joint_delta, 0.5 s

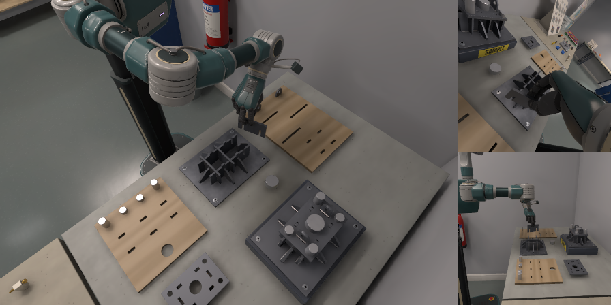R joints 90 12 -106 93 -100 115 -13, 492 -37 997, 1 -8 -100, 5 -100 8, 1, tips 15 38 124, 25 53 125, 6 54 125, -10 43 56, -22 42 50. Torso joints 775. Base. Camera 730 -512 1641, -30 44 -84, 85 53 -2

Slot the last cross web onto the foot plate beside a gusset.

R492573505521576517629499t503522491i495488495m500491495r500500500l501500500 B500500500
